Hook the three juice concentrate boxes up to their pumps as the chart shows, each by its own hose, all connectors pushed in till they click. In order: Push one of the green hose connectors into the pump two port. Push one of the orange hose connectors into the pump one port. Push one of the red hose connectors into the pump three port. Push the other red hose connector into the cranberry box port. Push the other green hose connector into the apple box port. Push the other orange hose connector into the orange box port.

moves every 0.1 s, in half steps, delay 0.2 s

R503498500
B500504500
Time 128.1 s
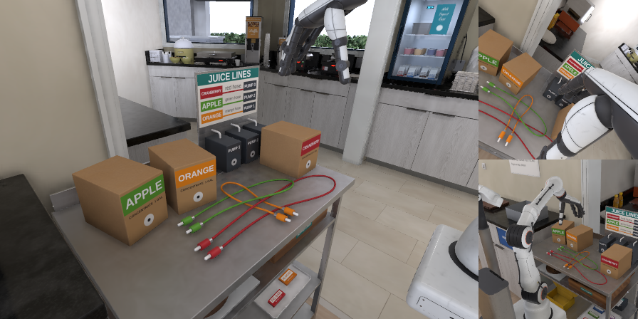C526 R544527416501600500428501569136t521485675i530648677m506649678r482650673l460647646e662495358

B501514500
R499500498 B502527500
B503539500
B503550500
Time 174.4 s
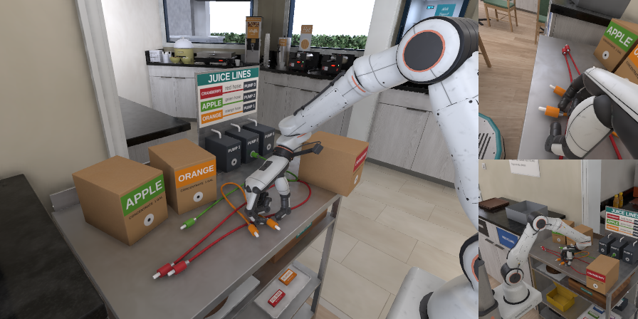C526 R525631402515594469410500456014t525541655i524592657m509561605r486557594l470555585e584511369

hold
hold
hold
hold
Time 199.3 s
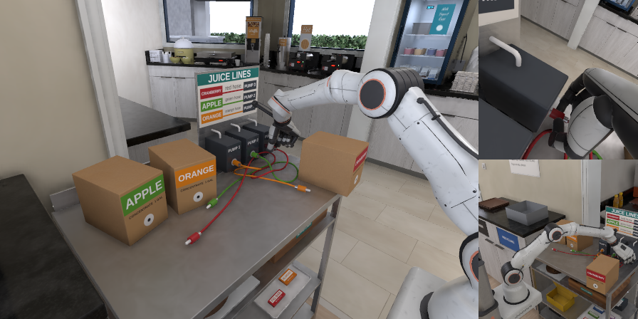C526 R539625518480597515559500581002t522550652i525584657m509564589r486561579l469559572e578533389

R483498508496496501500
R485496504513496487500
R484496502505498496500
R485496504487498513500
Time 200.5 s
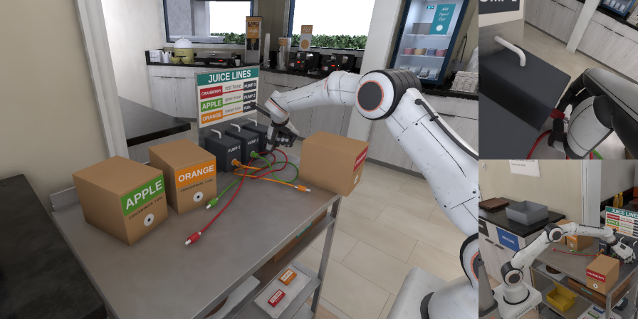C526 R539625518479597514559501580003t523550652i525583657m509564589r486561579l469559572e578534390

R494498499t500499500i500501500
R498500497500498497500t501498500i500501499
R502500493t500498500i500501499
R507498492t500493501i499505499m500499502r500499502l500499502
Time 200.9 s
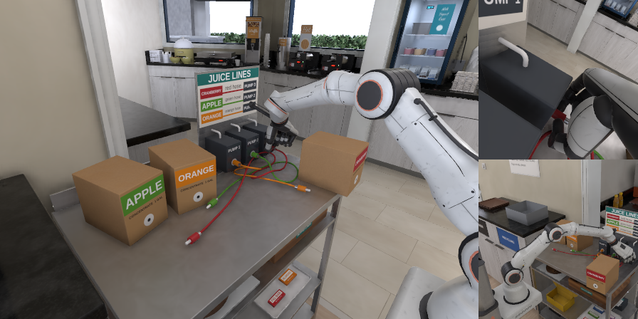C526 R538625519480597514558501581006t523548653i525587658m509564589r486561579l469559572e578533390

R508494491t500488501i499512498m500499508
R513478490t500487503i498514498m500497511r500497508l500499506
R516458488t501492501i499508499m500498510r500498505l502496506
R525434480m500500508r500496506l502498508
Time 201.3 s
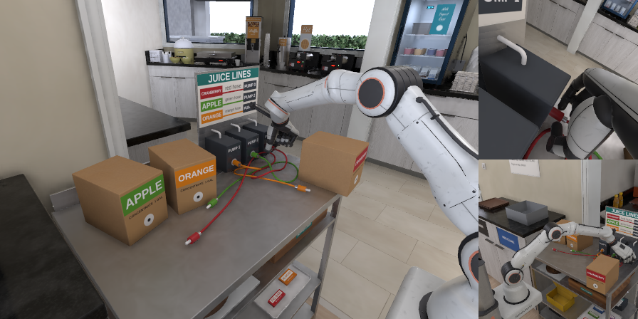C526 R539623517480597514558500581022t523537654i524598656m509562596r486559582l468558575e579531389

R536424469i500499501m500501505r500499507
R552416456500502500500i500499501l500501504
R566418445500504500500m500500502r500501505l500500503
R573422440501504502500
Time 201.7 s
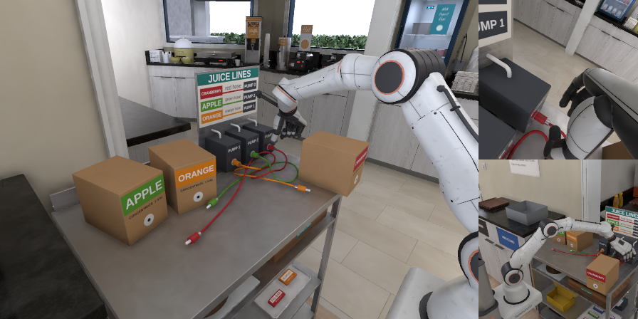C526 R547608511480597515559500581026t524534654i523600656m509562604r486557592l470556583e585519380

R576426438501502502500
R578436434501502502500
R583448427
R585464423500502500500
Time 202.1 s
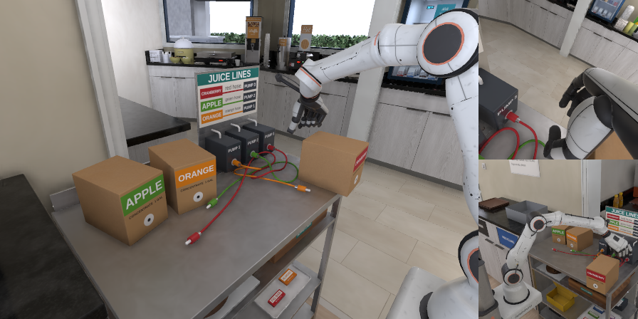C526 R561594500479596518560499580026t524534654i523600657m509562606r486557594l470556585e592508368

R589474419
R588488418498502501500
R590498417
R588506415500502500500
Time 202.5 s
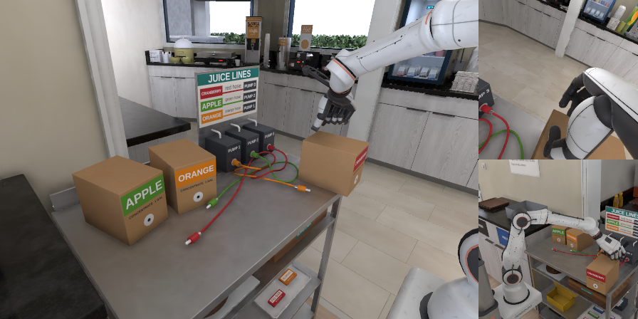C526 R582586482478595520561498579026t524534654i523600657m509562606r486557594l470556585e604497344

R588506415503504500500
R587506416504506502500
R584512419503506500500
R567538427497506500500
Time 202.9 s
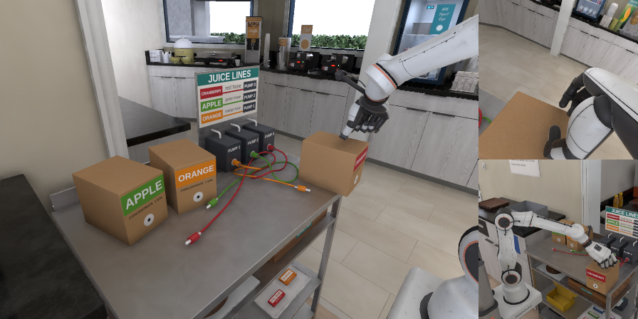C526 R601587464476594523563497577026t524534654i523600657m509562606r486557594l470556585e610494323

R549562439493504501500
R524570466492502499500
R507566487
R497554500
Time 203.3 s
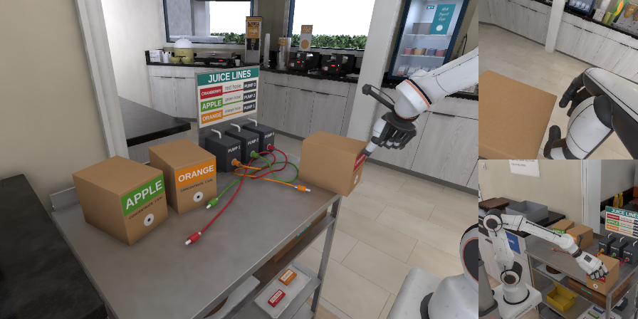C526 R612598451476595522565499576026t524534654i523600657m509562606r486557594l470556585e610494316

R497540502
R498520501
R499506498
R499498498500500500500
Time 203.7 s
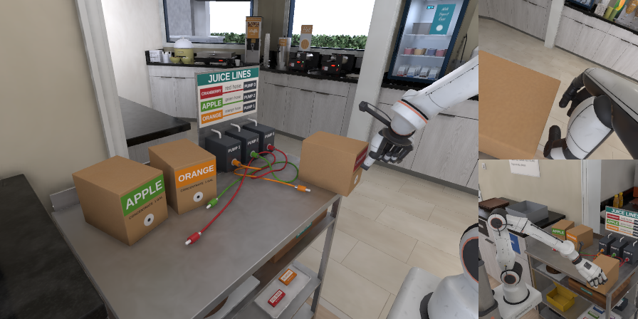C526 R612607451477595521566500575026t524534654i523600657m509562606r486557594l470556585e610494322

hold
hold
R494500505
R486500511
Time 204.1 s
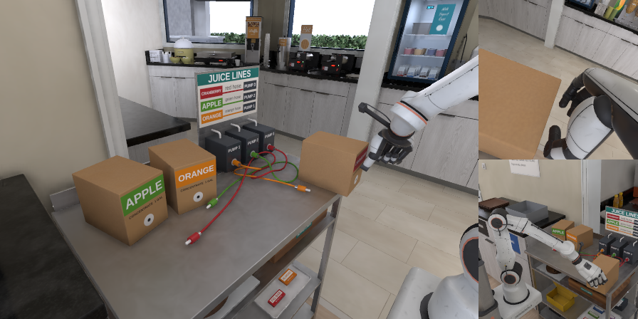C526 R612607451477595520566500575026t524534654i523600657m509562606r486557594l470556585e610494321

R481500515
R478500515500502500500
R472498519
R463498527500502500500t504499502
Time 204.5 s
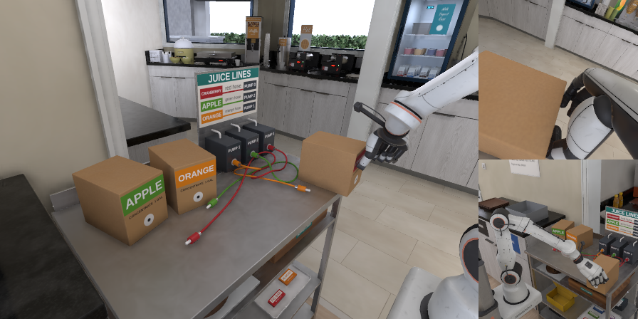C526 R609607453477595520566500575025t521534653i523600657m509562606r486557594l470556585e610494324

R450498537t506499502
R449500538500502500500t507498502
R449500535t508498502i500498499
R449500535502504499500t509498503
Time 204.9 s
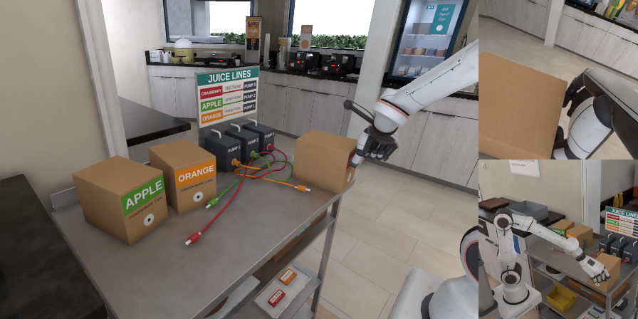C526 R601607459477595520567501574024t518535653i523600657m509562606r486557594l470556585e609494330

R449500535t510498503
R450500537500504500500t511498503
R450500537t512497503
R450500537503504500500t512498502
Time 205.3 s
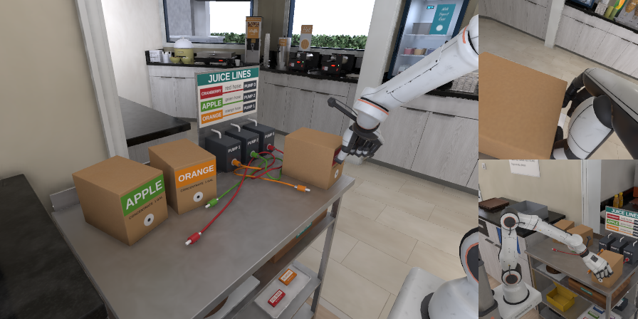C526 R592607465478595521569500573024t520535654i524599656m509562606r486557594l470556585e607495337

R450500537503504500500t512497502i500501500
R453500534500504500500t512498502
R460500529500504500500t512498502
R467500526t513498502
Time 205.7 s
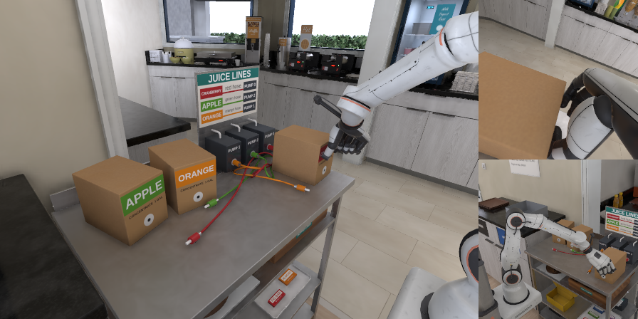C526 R584607471478595521570500572026t521534654i524599656m509562606r486557594l470556585e604497344

R475500520t514499502
hold
Rt516500502
R484500512502504499500
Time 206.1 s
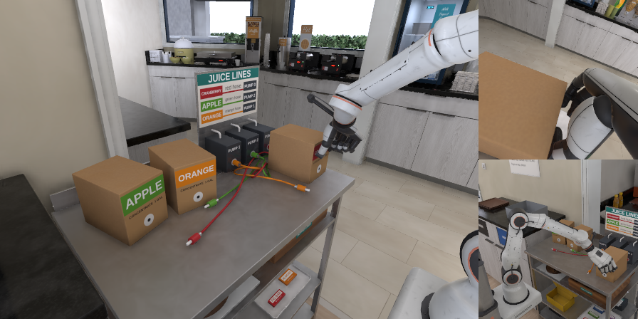C526 R582607473478595521570501571026t520533654i524600656m509562606r486557594l470556585e603497346

Rt517500502
hold
Rt518500502i500499501
R481500518
R478500520t519501502
R476500521
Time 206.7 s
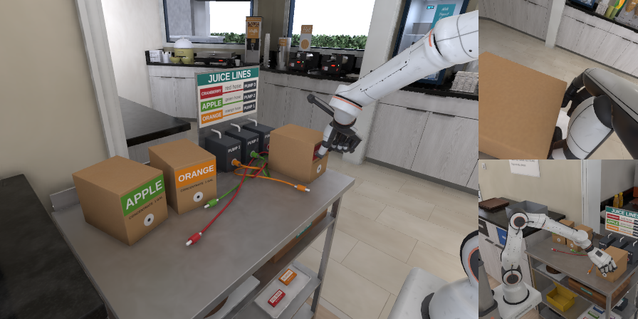C526 R582607473478595522570500571026t520533654i523599657m509562606r486557594l470556585e603497346

R475500523
R475500523
R473500524t520502501
R500500500500502500500t520503501i500500499
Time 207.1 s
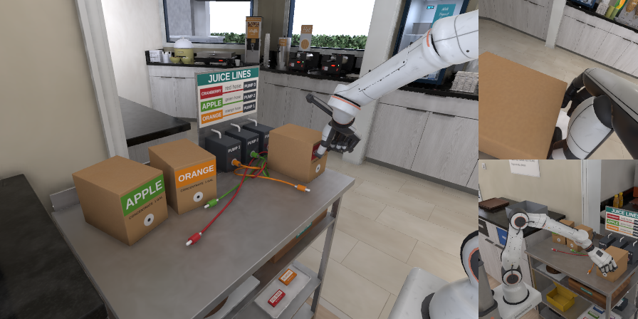C526 R581607474478595521570500572026t520533655i523599657m509562606r486557594l470556585e602498347

R500500497
hold
Rt512503500
R490496510t511502500
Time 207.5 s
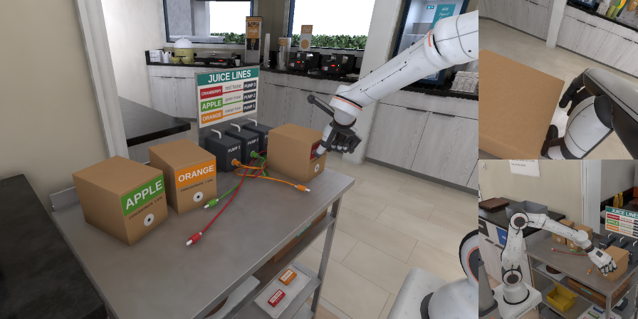C526 R581608473477595521569500572026t528533656i524599656m509562606r486557594l470556585e603497346

Rt510502500
R496496501500504500500t500507499i501496500
R504496486t497506499
R501502466500506500500t496506499i501496501
R483514442497506500500i500496500
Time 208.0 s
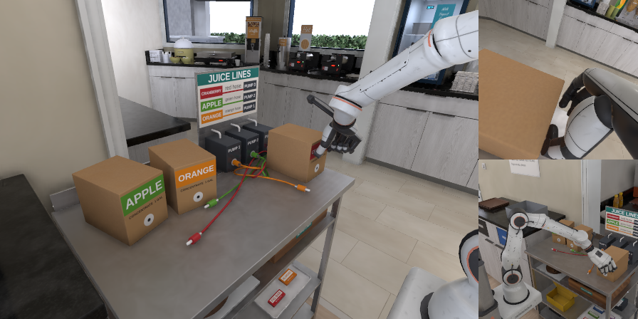C526 R581608472478595522570500571022t529536656i524597656m509562606r486557594l470556585e603497345

R456526425496506498500i500497500
R439532416t499499500i499500500
R431538412496502498500t499501499i500496499m500500499r500500499l501500499
R432540416498500497500i500499500m500501500r499500500l501500500
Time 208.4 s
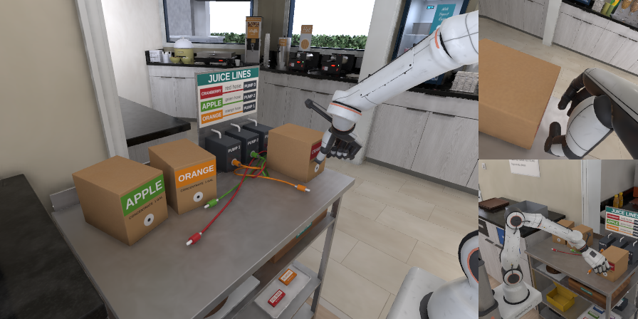C526 R576611460479595521573500569015t525540655i524593656m509562606r486557594l470556585e603496338

R443544441t500503499i501497499m500500499r500500499l500500499
R463548473497498500500t500501500i500501500m500500501r500500501l500500501
R483542495
R496520501
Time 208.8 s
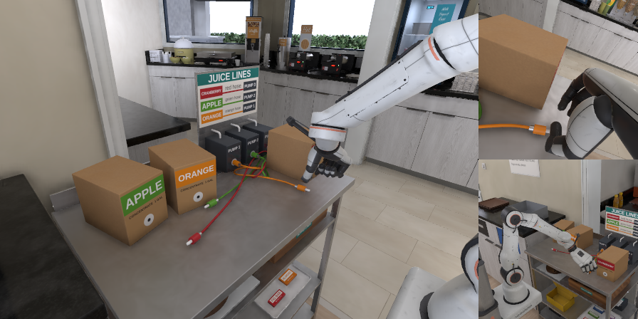C526 R563620445482596522573498568013t524542654i525591656m509562605r486557593l470556584e599496339

hold
R502498499
hold
hold
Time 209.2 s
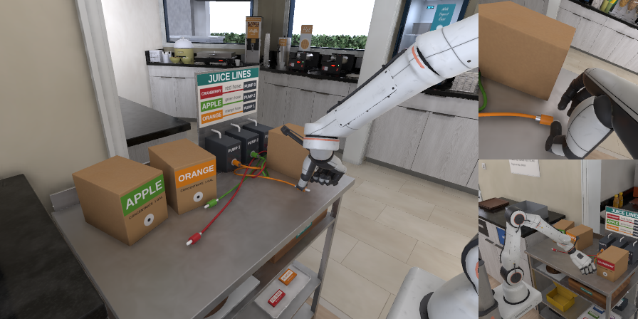C526 R561624445481596521573499569014t524542654i525592656m509562606r486557594l470556585e597497341

hold
R503498500
hold
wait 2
R492512506500496500500
